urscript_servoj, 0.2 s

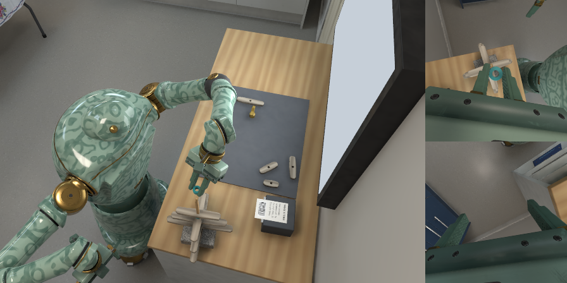R joints 81 96 -36 140 159 -131 100, 338 -367 121, 0 0 -100, 9 100 0, 110. L joints 140 12 -83 71 -79 104 -64, 510 -54 327, -10 -50 -86, -98 18 1, 24. Torso joints 147. Base. Camera 770 -401 1239, -28 47 -84, 87 49 -1
servoj([1.4056, 1.6806, -0.6331, 2.4452, 2.7803, -2.2787, 1.7528]) # right
rq_move(0) # right
servoj([2.4518, 0.2137, -1.4450, 1.2410, -1.3868, 1.8198, -1.1208]) # left
rq_move(200) # left
set_torso([0.147])
set_base([0.000, 0.000, 0.0000])

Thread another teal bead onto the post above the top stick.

servoj([1.4064, 1.6808, -0.6324, 2.4452, 2.7817, -2.2782, 1.7529]) # right
servoj([2.4250, 0.1749, -1.4471, 1.2206, -1.3953, 1.7795, -1.1046]) # left
rq_move(255) # left
set_base([0.000, 0.000, 0.0001])
